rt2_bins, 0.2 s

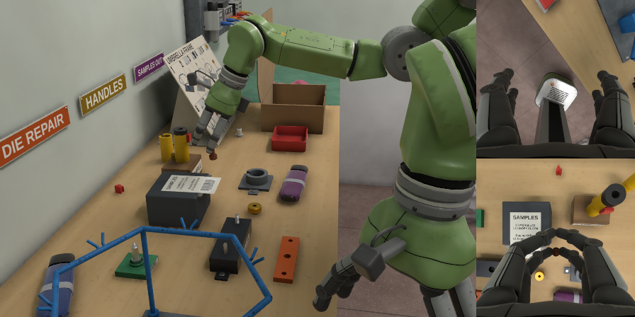R 526 -358 142, 41 -14 -90, -33 -94 -1, 0, tips 19 -6 146, 18 7 146, -18 12 146, -18 -12 147. L 437 296 179, 9 -3 -100, 44 -89 7, 126, tips 18 74 147, 18 -74 147, -18 -74 147, -18 74 147. Base. Camera 647 602 522, -18 -90 -40, -98 21 -3

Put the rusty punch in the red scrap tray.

0 108 88 128 128 129 104 255 128 128 128 128 128 128 128 128 128 128 128 128 128 128 128 128 128 128 0 128 128 128 128 128 128 128 128 128 128 128 128 128 128 128
